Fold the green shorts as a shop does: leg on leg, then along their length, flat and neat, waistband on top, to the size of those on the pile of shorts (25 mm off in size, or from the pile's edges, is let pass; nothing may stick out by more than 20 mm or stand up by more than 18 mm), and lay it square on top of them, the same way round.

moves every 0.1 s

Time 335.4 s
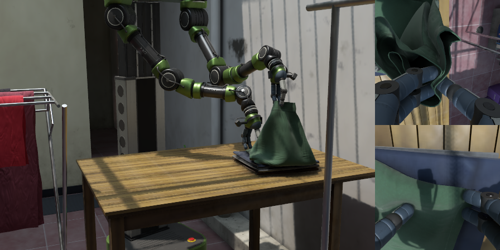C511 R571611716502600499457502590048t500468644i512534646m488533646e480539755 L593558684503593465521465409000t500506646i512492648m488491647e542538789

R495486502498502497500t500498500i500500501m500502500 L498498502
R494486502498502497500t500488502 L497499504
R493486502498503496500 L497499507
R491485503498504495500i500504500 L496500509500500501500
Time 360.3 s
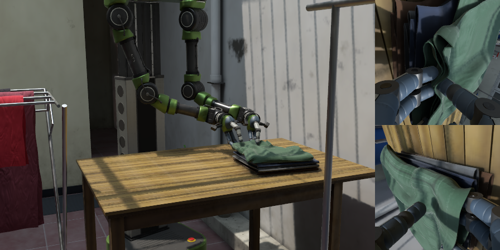C511 R557609731540563434481577562027t500478646i512522647m488521647e451556774 L579611739506564423519424438000t500506646i512492647m488491647e507561841

R494499512
R494499513
R494499514
R494499514
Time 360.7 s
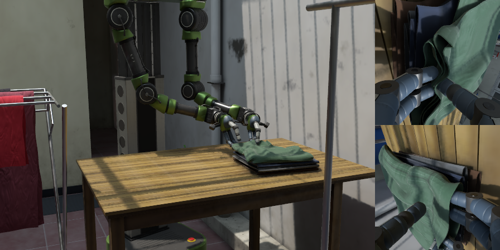C511 R555609736540563434481577561026t500478646i512522647m488521647e449557775 L579611739506564423519424438000t500506646i512492647m488491647e507561841

R494500514
R494500513
R495500513
R495499512
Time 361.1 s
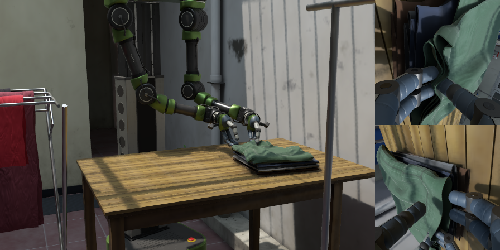C511 R554609740540563434482577562026t500478646i512522647m488521647e448557776 L579611739506564423519424438000t500506646i512492647m488491647e507561841

R496499510
R496499509
R497499507
R497499504
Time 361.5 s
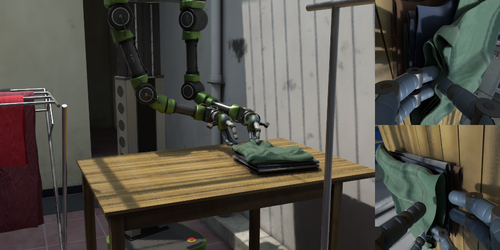C511 R553609743540563434482577562026t500478646i512522647m488521647e448557777 L579611739506564423519424438000t500506646i512492647m488491647e507561841

R498499502
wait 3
L499499500t500484491i500513494m500512494
L499498500t500497496i500502497m500502497
R498497500 Lt500511499i500491499m500491499
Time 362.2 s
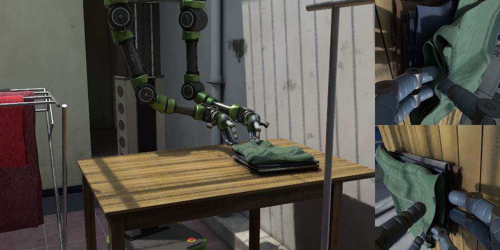C511 R553609743540563434481577562026t500478646i512522647m488521647e448557777 L579611739506564423519424438000t500507645i512492647m488490646e507561841

R498496500 L499497500t500516500i500487500m500488500
R497495500 L498497501t500517500i500486500m500487500
R498494500501500499500 Lt500509500i500492500m500493500
R497493499 L499497501t500502500i500497500m500498500
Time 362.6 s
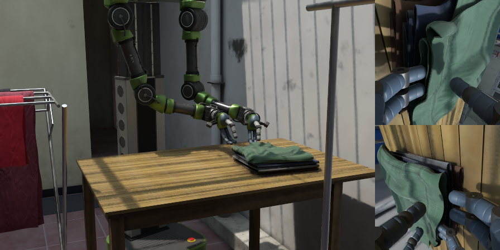C511 R553607743540563434482576562026t500478646i512522647m488521647e446558776 L579610739506564423519424438028t500523645i512478646m488478646e506561842

R497491499502500500500 L499497500
R496491498 L499497500
R497490498502500501500 Li500501500
R496489497503500501500 L498498502
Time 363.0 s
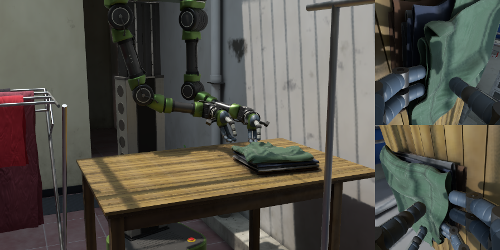C511 R552605743540565435481575564026t500478646i512522647m488521647e444558776 L579610739506564423519424438027t500522645i512479646m488479646e506561842

R496488497504500501500
R495487497504499501500 L498499504
R495487497505499501500 L497499506
R494487496505500502500 L497499509
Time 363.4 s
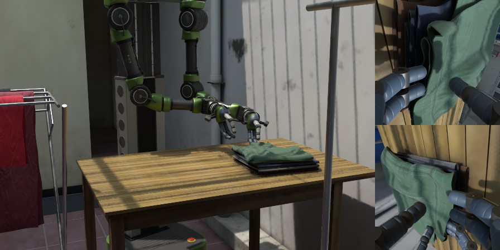C511 R550601742539569439480571567026t500478646i512522647m488521647e441559775 L579610741506564423519424438026t500522645i512479646m488479646e505561842

R494486495506500502500 L496499510
R494486494506500502500 L496499511
R494485493506500502500 L495499512
R494485491506500503500 L495499514
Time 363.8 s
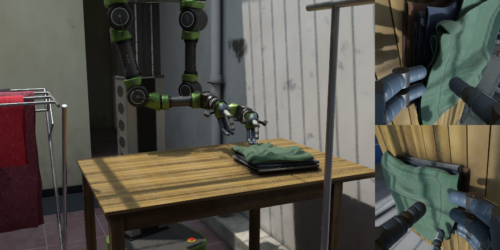C511 R549596740537574444478565572026t500478646i512522647m488521647e439560774 L578610745506564423519424438026t500522645i512479646m488479646e503561844

R495484489507500503500 L495499514
R496484484508499504500 L496498513
R497485480509499505500 L497499512
R497485474510499505500 L498499509
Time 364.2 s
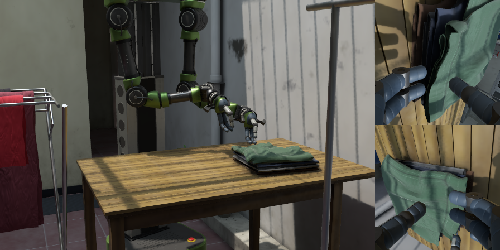C511 R548591734534581452474557578026t500478646i512522647m488521647e438560773 L577609749506564423519424438026t500522645i512479646m488479646e500561845

R498485471510500505500 L500498507
R499485468510500506500 L503495504502500500500
R500485467510500506500 L506491503503500500500
R500486466511500507500 L510484503506501501500
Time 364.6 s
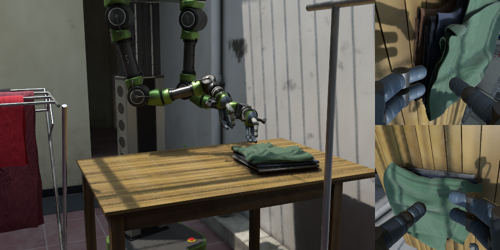C511 R547587724528589463470545584026t500478646i512522647m488521647e441559770 L578608751506565425519425436026t500522645i512479646m488479646e499561845

R500487466511500506500 L514479504508501501500
R500488467510500506500 L517474504510501502500
R500488468509500506500 L519472504511501502500
R500489471508500505500 L520473505512501502500
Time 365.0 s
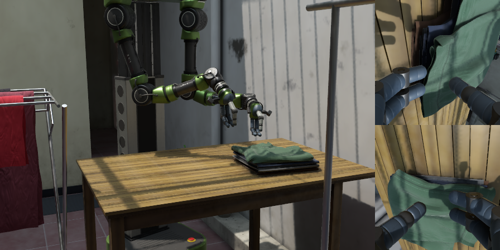C511 R548583712521594474467532589026t500478646i512522647m488521647e448557765 L584600752503574433519433428026t500522645i512479646m488479646e502561843

R500490474508500505500 L521474504512501501500
R500492479507500504500 L521477502512500501500
R499493483505500503500 L522479498511500501500
R499495488503500502500 L523481493511500501500
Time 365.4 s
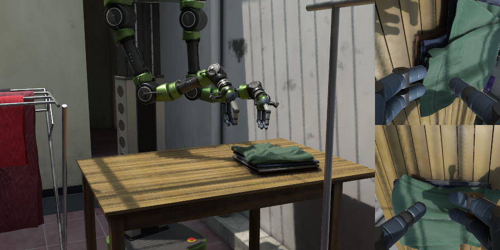C511 R548581705517597482466523591026t500478646i512522647m488521647e454555760 L592593752502582443520444419026t500522645i512479646m488479646e510561839

R499496492502500502500 L525481489511500500500
R499498495 L526482485511500500500
L526483483511500500500
L526485481510500501500
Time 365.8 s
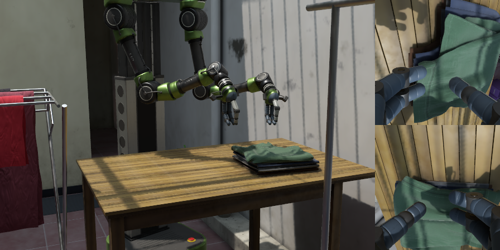C511 R548580704515597483466521592026t500478646i512522647m488521647e455554759 L601587747501589455520455413026t500522645i512479646m488479646e521560833

L526486481510500500500
L525487481510500500500
L523488481509500500500
L521489482508500500500
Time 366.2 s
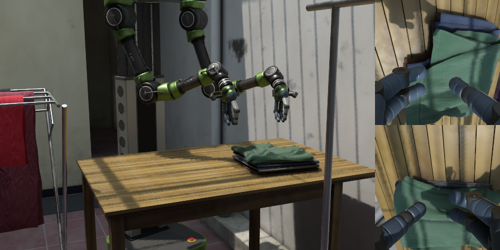C511 R548580704515597483466521592026t500478646i512522647m488521647e455554759 L610583741501594465520465408026t500522645i512479646m488479646e533556824

L519490484507500500500
L515492486506500500500
L512493489505500500500
L509495492
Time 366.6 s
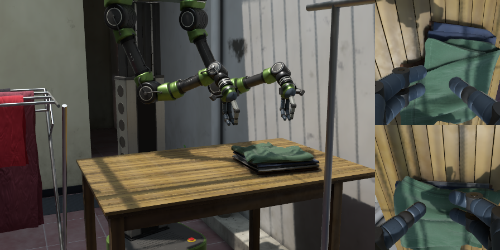C511 R548580704515597483466521592026t500478646i512522647m488521647e455554759 L615581736501596472520472406026t500522645i512479646m488479646e541552817

L506496495502499499500
L502498497
hold
hold
hold
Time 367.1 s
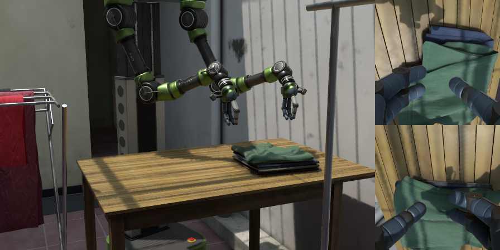C511 R548580704515597483466521592026t500478646i512522647m488521647e455554759 L617581735501596473521473406026t500522645i512479646m488479646e543551816

B501500500
B508500500
B520500500
B532500500
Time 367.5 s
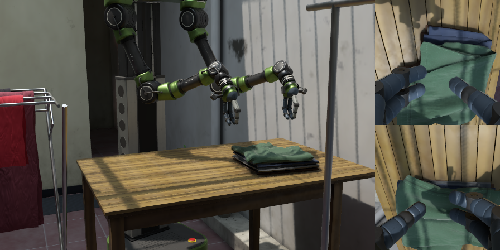C511 R549579702516597483466522591026t500478646i512522647m488521647e457554756 L618580734502596472521473406026t500522645i512479646m488479646e545551813

B538500500
B536500500
B526500500
R496497504 L496496504500500500500
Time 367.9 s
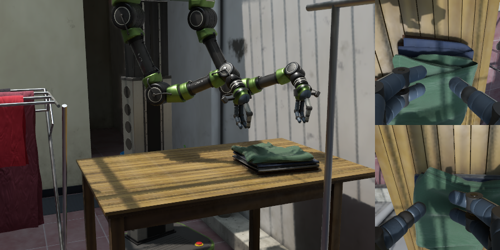C511 R560581688515598484466520592026t500478646i512522647m488521647e466554745 L629582720501596473521474406026t500522645i512479646m488479646e554551802

L494494507
L494493507
hold
hold
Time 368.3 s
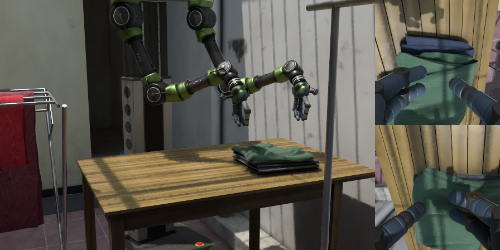C511 R557579692516597483466522591026t500478646i512522647m488521647e466554746 L627580723502596472521473406026t500522645i512479646m488479646e554551802

hold
hold
hold
hold
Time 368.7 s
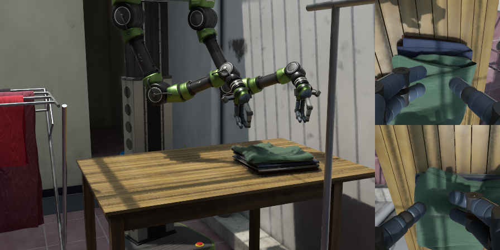C511 R559581689515597483466521592026t500478646i512522647m488521647e466554745 L628581721501596473521474406026t500522645i512479646m488479646e554551802

hold
hold
hold
hold
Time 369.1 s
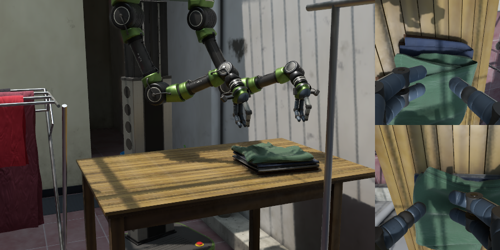C511 R558580690515597483466521592026t500478646i512522647m488521647e466554745 L628581722501596473521473406026t500522645i512479646m488479646e554551802

R499503500 L499503500
R498509501e500509500 L498509501e500509500
R498517501e501518500 L498517501e501518500
R498522501e502525499 L498522501e501525499
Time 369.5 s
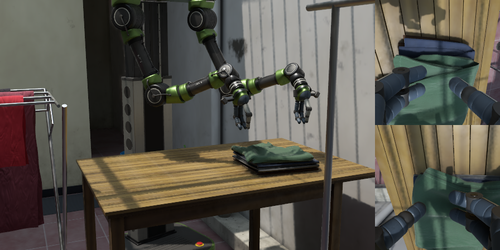C511 R558583690515597483466521592026t500478646i512522647m488521647e466556745 L628584722501596473521473406026t500522645i512479646m488479646e554553802

R499521500e502523499 L499520500e502523499
R499514500e502516499 L499513500e501515499
R499506500
hold
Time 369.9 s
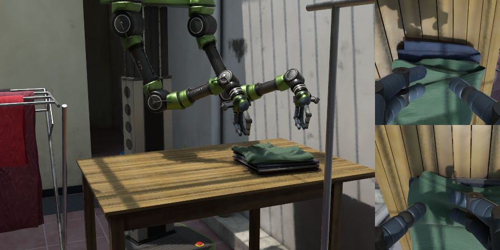C511 R559589690515597483466521592026t500478646i512522647m488521647e466563745 L628589722501596473521473406026t500522645i512479646m488479646e554560802

hold
hold
L499500500
hold
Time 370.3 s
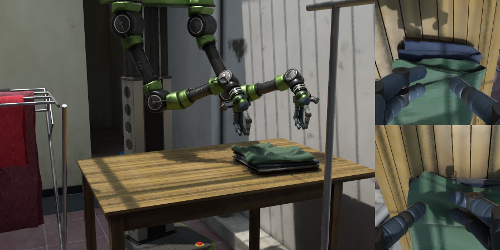C511 R558589690515597483466521592026t500478646i512522647m488521647e466563745 L628589722501596473521473406026t500522645i512479646m488479646e554560802

Rt500494500i500505500m500506500 Lt500506500i500494500m500494500
R499500502t500486500i500514500m500514500 L497499500t500515500i500485500m500486500
R499500505t500481500i500519500m500519500 L495500499501499500500t500519500i500481500m500481500
R499501509501500500500 L492501498m500486500
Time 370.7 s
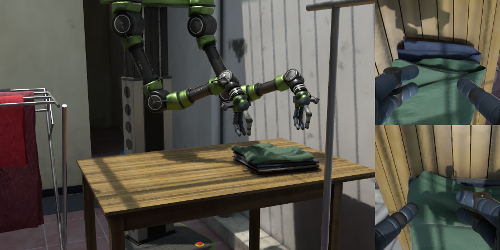C511 R559589690515597483466521592044t500469646i512530647m488530647e466563746 L628589722501596473521473406044t500532646i512470647m488470647e554560802

R499502512502500501500i500508500 L490501496502499501500t500507500
R500503515503500501500 L487502495503498502500
R501504518503500502500 L485503494504498502500
R501505520504500502500 L482504493504497502500
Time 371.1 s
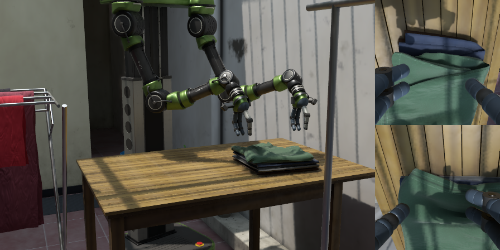C511 R559590694515598485466519592065t500458646i512541647m488541647e466563747 L624590720500597476523476406065t500542646i512459646m488460646e552560801

R501506522504501502500 L480505493504497502500
R501506524504501502500 L479506493505497502500
R501507525504501502500 L478507492505497502500
R501508524504501502500 L479508492506496502500
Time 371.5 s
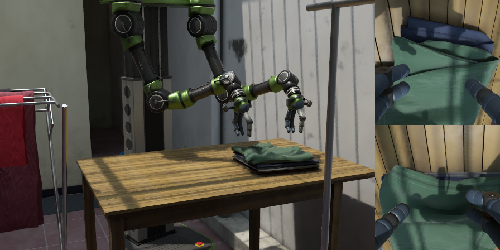C511 R560593703512599490466513593066t500458646i512541647m488541647e467563748 L617593718498598482527483405065t500542646i512459646m488460646e550561800

R501510524505501502500 L478509492506496502500
R501511522505501502500 L479509492506496502500
R500511521505501502500 L479510492505496502500
R500511519505500501500 L480511492505496502500
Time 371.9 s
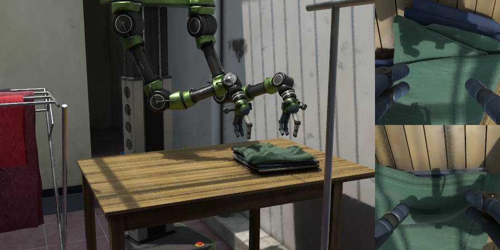C511 R560596711509599495467507594066t500458646i512541647m488541647e468563750 L610596715497599488532490406065t500542646i512459646m488460646e547561798

R499512518504500501500 L481512493506496501500
R499513516504501501500 L482513493506496501500
R499514515504501502500 L483513494506497501500
R499514511504501501500 L486513495505497501500
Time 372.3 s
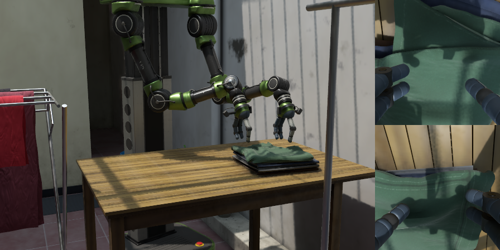C511 R561601717508600500468502595066t500458646i512541647m488541647e468563751 L604601713495600495536497407065t500542646i512459646m488460646e545561797

R499514508503501501500 L490513497
R499514504 L494513499
R499513502 L497513500
R498513501 L498512500
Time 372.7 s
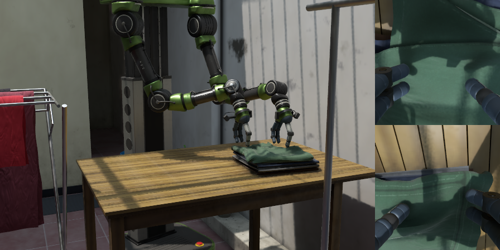C511 R561606719507600503469499595066t500458646i512541647m488541647e467563751 L602606712495600498538500407065t500542646i512459646m488460646e544561796

R499513500 L499511500
R499512500 L499509500
R499511500 L499509500
R499509500 L499507500
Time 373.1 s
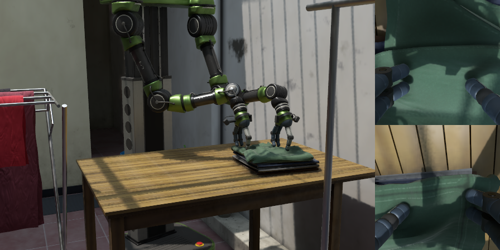C511 R561610719507600503469499595066t500458646i512541647m488541647e467563751 L602610712495600498538500407065t500542646i512459646m488460646e543561796

R498509501 L499506501
R498508501 L499505501
R498507501 L499504501
R499505500 L499503500
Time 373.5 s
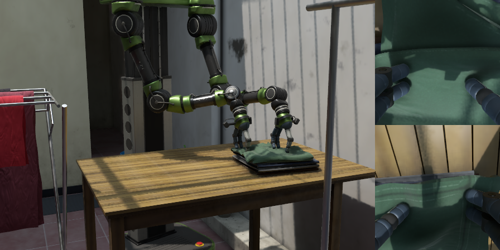C511 R560613719507600503469500595066t500457646i512541647m488541647e467563751 L602611712495600498538500407065t500542646i512459646m488460646e543562797

R499503500 L499502500
Rt500501500
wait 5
L499500500
hold
hold
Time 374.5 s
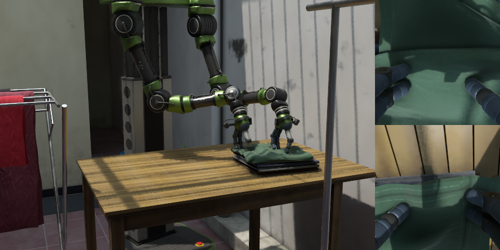C511 R561613719507600503468500595066t500458646i512541647m488541647e467563751 L602613712495600498538500407065t500542646i512459646m488460646e543562796

R499503500 L499501500
Rm500500499 Lm500499500
R499504501 L499502500
R499505501 L500502500t500501499i500499500
L500502501
L501502501i500499501
Lt500501500
Rm500500501 L503501502
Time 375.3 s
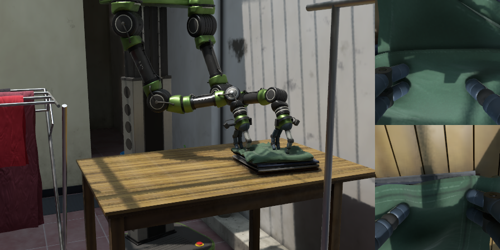C511 R561614719507600503468499595066t500458646i512541646m488541646e467563751 L602613712495600498538500407066t500542645i512459647m488459646e544561796

L504501503t500501501
L505501503i500499500
L506502503
Rt500501499 L507501503m500499501
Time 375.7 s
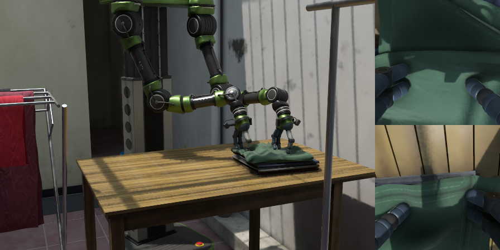C511 R561614719507600503468499595066t500458646i512541646m488541647e467563751 L603613712495600498538500407066t500542645i512459647m488459646e544561796

L508501504
Rt500501500 L508501504
L507501504
L506501503
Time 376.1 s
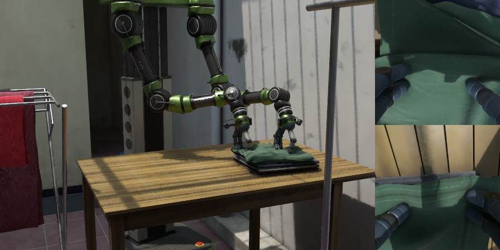C511 R561614719507600503468499595066t500458645i512541646m488541647e467563751 L606613713495600498538500407067t500542646i512458647m488458647e545561796

Rm500499500 L505501503
L505501503
Ri500499501 Li500501500m500501499
L504502502
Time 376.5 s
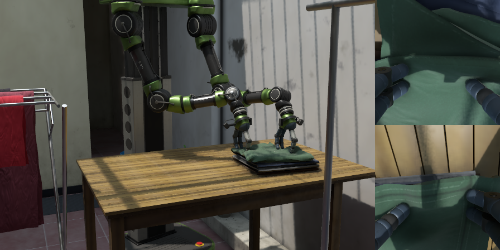C511 R561614719507600503468499595066t500458645i512541646m488541647e467563751 L607613714495600497538500407067t500542646i512458647m488458647e546561796

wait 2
L502501502
Rt500501501
hold
Li500501499
hold
R498504501t500508500i500491500m500491500 Lt500492500i500508500m500509500
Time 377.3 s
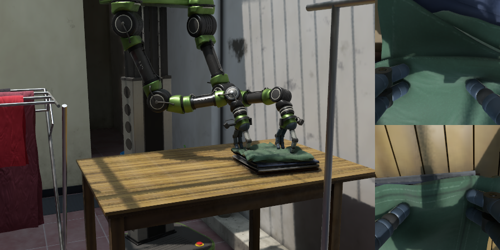C511 R561613719507600503468499595066t500458646i512541646m488541647e467563751 L607613714495600497538500407066t500542646i512459646m488459646e546561796

R498503501t500512500i500488500m500488500 L501501501t500488500i500512500m500512500
R498502500t500512499i500488500m500488500 L501499501t500488500i500512500m500512500
R499499500t500505499i500499500m500497500 L500498501t500488500i500511500m500512500
R499497500t500511497i500490498m500492498 L500496501t500494499i500504500m500505500
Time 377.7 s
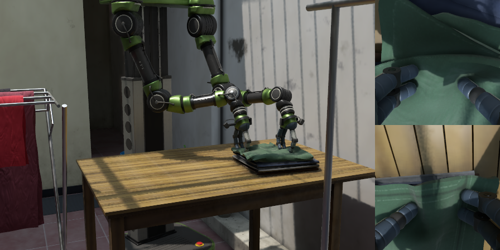C511 R561613719507600503468499595048t500468645i512536647m488531647e467563751 L608612714495600497538500407044t500531646i512471646m488470647e546561796

R499493500t500521494i500481497m500484496 L499494501t500483495i500513497m500513497
R499490500t500527490i500476494m500478494 L499491501t500474490i500520494m500520494
R498486500t500522491i500479494m500480494 L499488501
R498484501t500512496i500488497m500488497 L499486501t500489497i500510498m500510498
